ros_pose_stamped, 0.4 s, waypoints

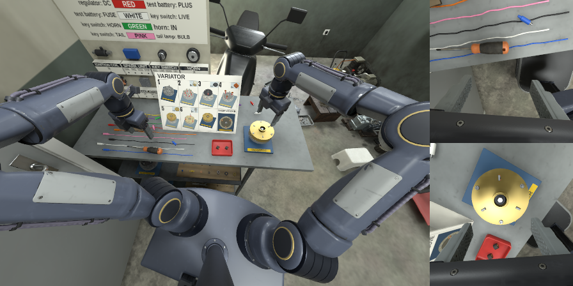R 508 -72 201, 0 0 -100, -70 -71 0, 80. L 273 403 202, 0 0 -100, -3 -100 0, 80. Base. Head 17 59. Camera 38 21 675, 50 15 -85, 29 -96 0
right_pose: {position: {x: 0.5083, y: -0.0723, z: 0.2015}, orientation: {x: -0.926, y: 0.379, z: 0.000, w: 0.001}}
right_gripper: {position: 0.0800}
left_pose: {position: {x: 0.2727, y: 0.4033, z: 0.2018}, orientation: {x: -1.000, y: 0.015, z: 0.000, w: 0.001}}
left_gripper: {position: 0.0801}
base: {forward: 0.0000, left: 0.0000, turn_left: 0.000}
head: {pan: 0.293, tilt: 1.022}

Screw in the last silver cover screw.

right_pose: {position: {x: 0.5086, y: -0.0714, z: 0.2022}, orientation: {x: -0.928, y: 0.372, z: 0.000, w: 0.000}}
left_pose: {position: {x: 0.2728, y: 0.4031, z: 0.2020}, orientation: {x: -1.000, y: 0.015, z: 0.000, w: 0.001}}
